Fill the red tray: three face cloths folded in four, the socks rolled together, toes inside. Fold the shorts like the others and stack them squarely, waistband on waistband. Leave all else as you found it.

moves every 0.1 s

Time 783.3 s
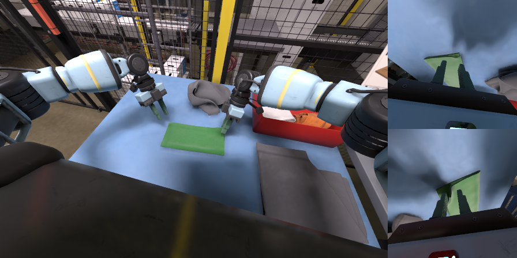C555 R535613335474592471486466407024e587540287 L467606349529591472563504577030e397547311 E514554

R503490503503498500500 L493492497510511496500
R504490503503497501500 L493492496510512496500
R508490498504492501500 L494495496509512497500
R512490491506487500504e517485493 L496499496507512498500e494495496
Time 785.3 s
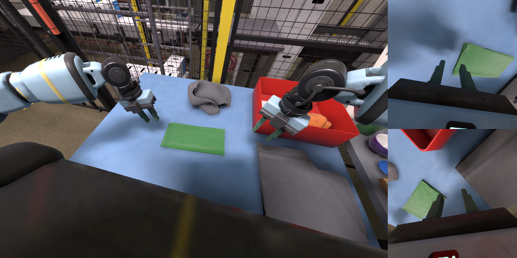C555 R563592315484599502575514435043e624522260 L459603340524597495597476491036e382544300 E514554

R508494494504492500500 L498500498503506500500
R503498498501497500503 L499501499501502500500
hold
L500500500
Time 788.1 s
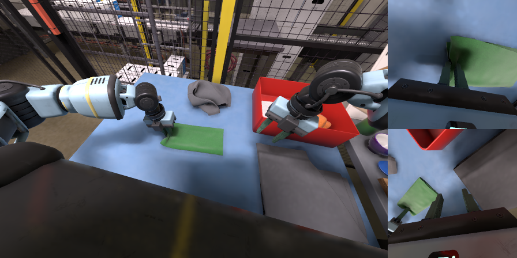C555 R565591314483599504580516442046e627522257 L474621334517598498597483486011e394551309 E514554

L503501499500500500494
hold
hold
hold
L500495500500500501500
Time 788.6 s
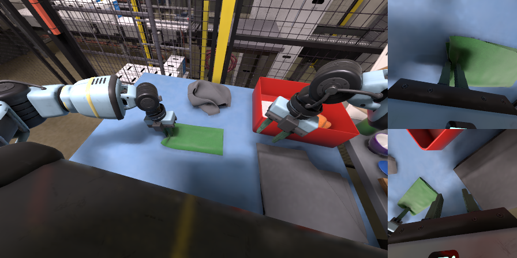C555 R565591314483599504580516442046e627522257 L475621334517598498597483486011e395551309 E514554

L500489500
L501485500500500501500
L501485500
L505484499500500502500
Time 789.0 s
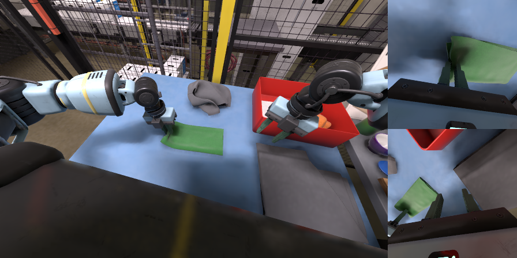C555 R565591314483599504580516442046e627522257 L475615334516599498598484486011e395549309 E514554

L509483498500500503500
L512483498500500503500e511490508
L511485499e511490507
L506491499500500501500
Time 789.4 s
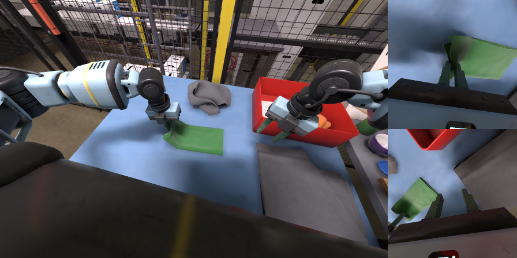C555 R565591314483599504580516442046e627522257 L479608333512599498598488486011e399546313 E514554

L502497500
hold
L500500500
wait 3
L506495499500500501500
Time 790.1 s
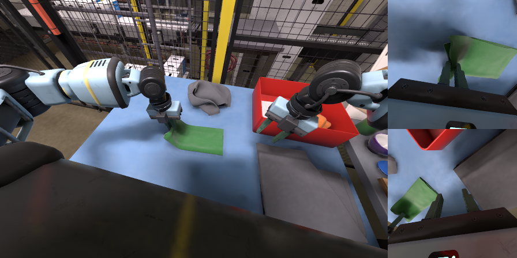C555 R565591314483599504580516442046e627522257 L480607333512599498598488486011e400545313 E514554

L513491498501500503500
L515489497501500504500
L515488497500500503500
L515488498500500503500
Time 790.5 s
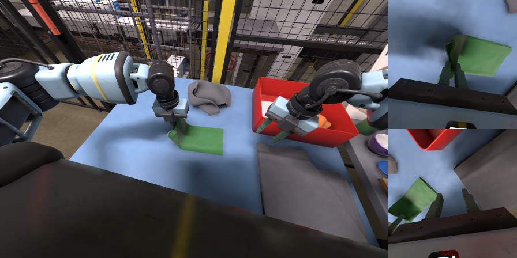C555 R565591314483599504580516442046e626522257 L486603332508600499599492486011e407543316 E514554

L515490497500500503500
L518493497501500503500
L520497497501500504500
L522499497501500505500
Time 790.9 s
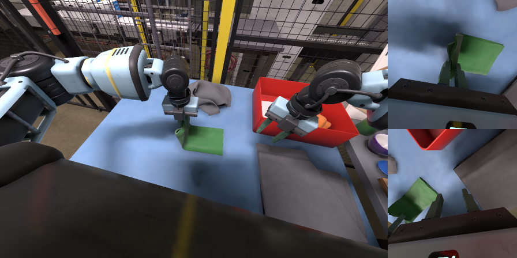C555 R565591314483599504580516442046e627522257 L494600331502600500599498486011e417541320 E514554

L522499497501500505500e529494507
L522499497500500504500
L521500497500500504500
L521504497501500504500
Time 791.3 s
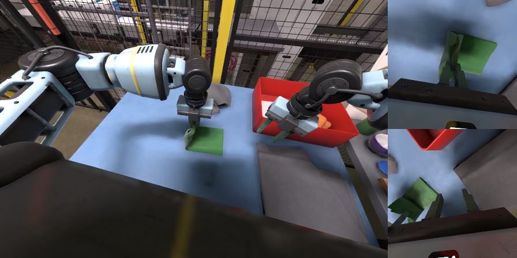C555 R565591314483599504580516442046e627522257 L503599330495600500599505486011e430540322 E514554

L521508497501500504500
L521511497501500503500
L521511497501500503500
L521511497500500503500
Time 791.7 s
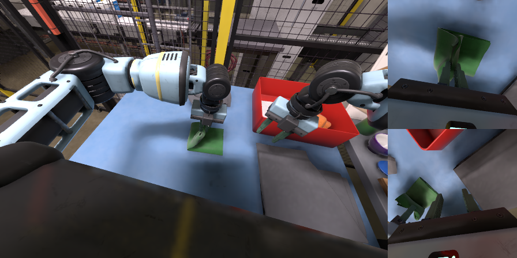C555 R565591314483599504580516442046e627522257 L513603329489599502598511486011e442542323 E514554

L520511497500500503500
L517512498501500503500
L514513498501500503500e521503497
L513514498e519504497
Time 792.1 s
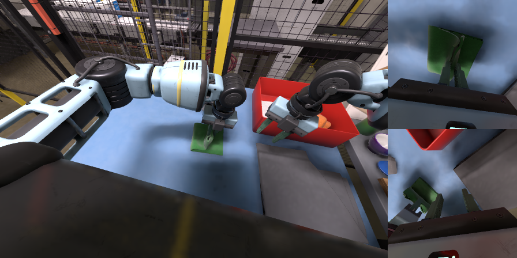C555 R565591314483599504580516442046e627522257 L520609328484599502598516486011e453544321 E514554

L513514498500500502500
L513515498500500502500
L512514499501500502500
L507509499
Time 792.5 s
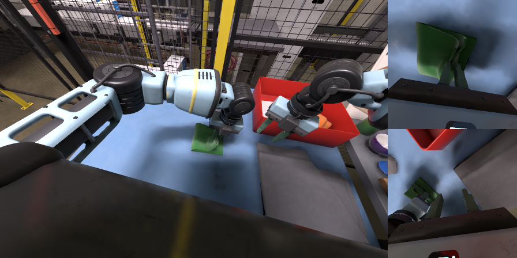C555 R565591314483599504580516442046e627522257 L526615327481598502597519487011e461547319 E514554

hold
L500500500
hold
hold
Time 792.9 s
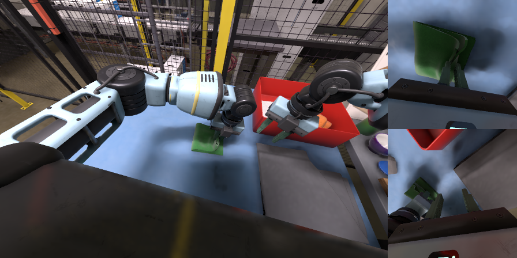C555 R565591314483599504580516442046e627522257 L526616327481598503597519487011e462548319 E514554

L501500500500500500510
L501500500500500500503
L501500500500500500509
hold
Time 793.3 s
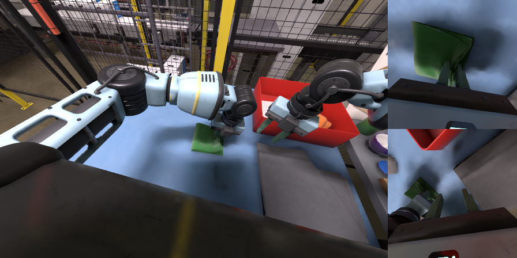C555 R565591314483599504580516442046e627522257 L527616327481598503597519487023e462548319 E514554

hold
hold
L500500500500500500514
hold
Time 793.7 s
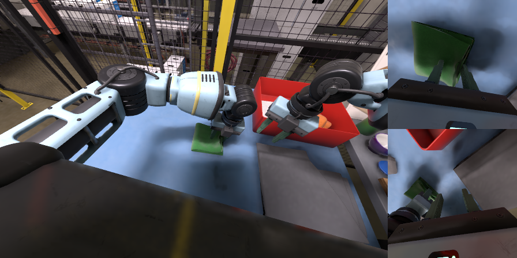C555 R565591314483599504580516442046e627522257 L527616327481598503597519487042e462548319 E514554

L501501500
hold
L500499500
L501494500
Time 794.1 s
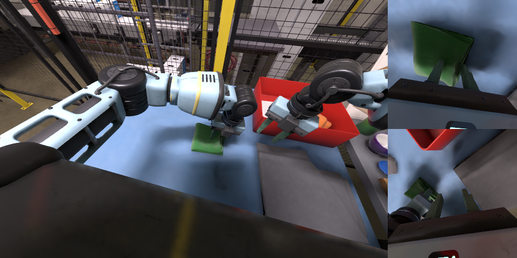C555 R565591314483599504580516442046e627522257 L527615327481598503597519487042e462548319 E514554

L503488499
L504486499
L503485500
L498481500499500497500
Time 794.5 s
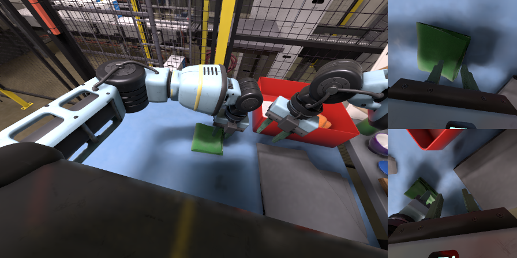C555 R565591314483599504580516442046e627522257 L528609326482598503597518487042e463545319 E514554

L493477501499500494500
L490475502499500492500e474486507
L487475502499500492500
L474480508501501494500
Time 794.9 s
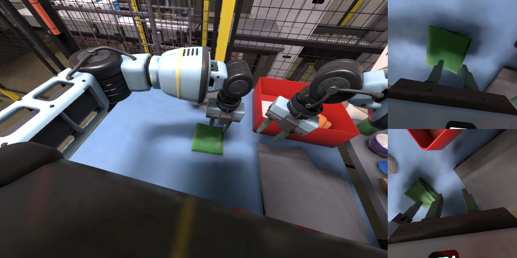C555 R565591314483599504580516442046e627522257 L523598328493600502599507486042e452540322 E514554

L461487514502502496500
L454490516503502496500
L454490516504502496500e449493498
L454489516504502497500e449492494
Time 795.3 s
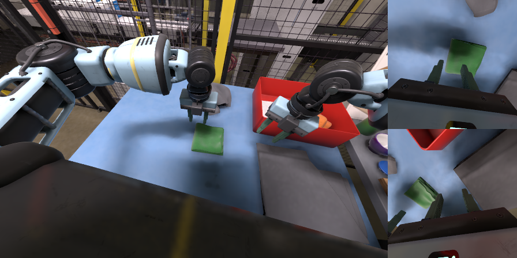C555 R565591314483599504580516442046e627522257 L503593334500600508599502483042e430537322 E514554

L454489516504502497500e449494490
L454490517504502496500e450496487
L454491517504502497500e451496484
L454490516504502497500
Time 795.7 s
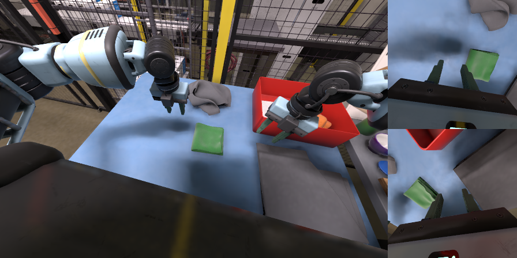C555 R565591314483599504580516442046e627522257 L483589341505599514598497480042e408535317 E514554

L455488516504502496503
L454490516503502497500
L454490517504502497500
L454490517504502496500
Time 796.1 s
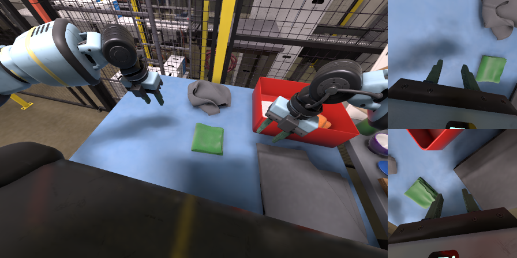C555 R565591314483599504580516442046e627522257 L462584349512597519597493476045e389535306 E514554

L457490515504502497500
L474493509
L492498503e496496496
L500500501500499500500
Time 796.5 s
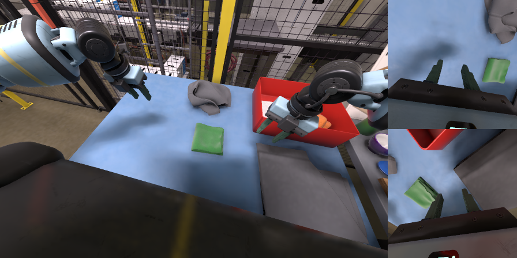C555 R565591314483599504580516442046e627522257 L453582352514597522596492475045e380535299 E514554

hold
R497501501
R487507505501496500500
R477514509502491501503
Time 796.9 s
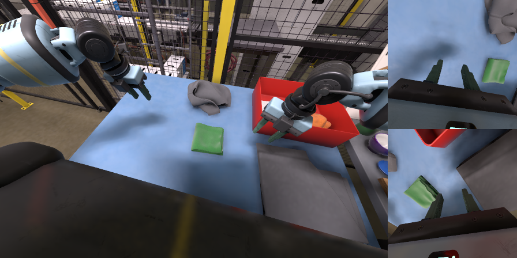C555 R561593315483598504582516445046e625523259 L453582352514597522597492475045e380535299 E514554

R472517510501490501500
R471517510501490500500
R470517510502489500500e478507523
R471517510502490501500e478506521
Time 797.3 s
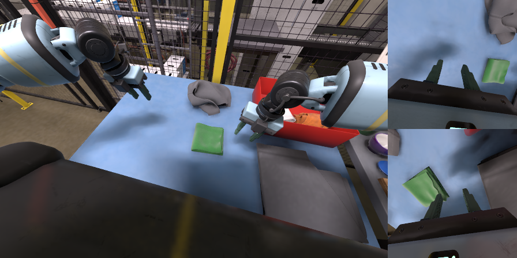C555 R548601320482598503590518460049e617527269 L453582352514597522597492476045e380535299 E514554

R477515509502491501500e481507517
R481513508502492501500e484510514
R482512508502492501500
R483513508502492500500
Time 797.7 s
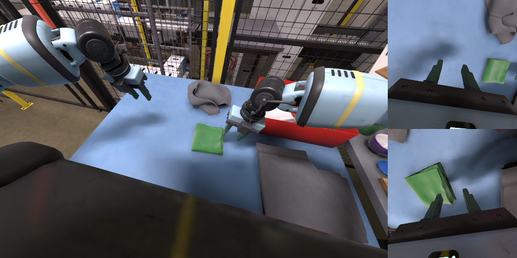C555 R539607323480598503594520472049e609531276 L453582352514597522597492476045e380535299 E514554

R483512508502493500500
R483512507501493500500
R483513508501492500500
R484513508502493501500
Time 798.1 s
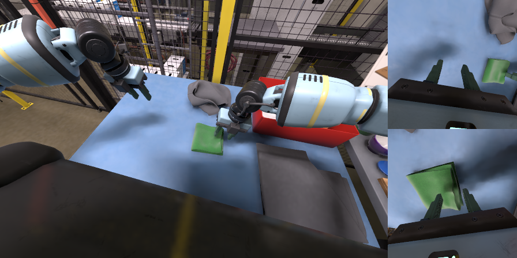C555 R532612327480598503597520484049e602535281 L453582352514597522597492476045e380535299 E514554

R490514504501496501500
R497515501
R500516500
R500514500
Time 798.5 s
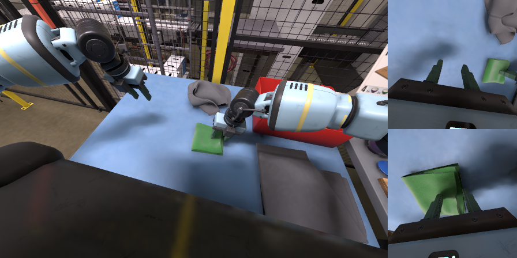C555 R530619328480598502597521486049e599540282 L453582352514597522597492475045e380535299 E514554

R500509500
R500504500501500500494
R499501500
R498501500500500501495
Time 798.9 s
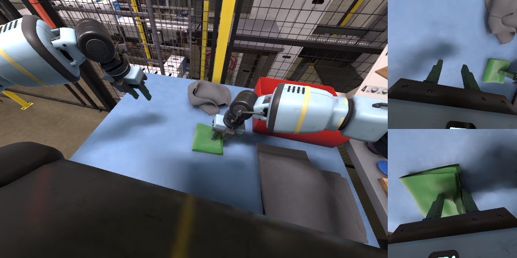C555 R530620328479598503597521486039e599541282 L453582352514597522597492476045e380535299 E514554

R497501501500500502500
R498501501500500502495
R498501500500500502500
R498501500500500501490
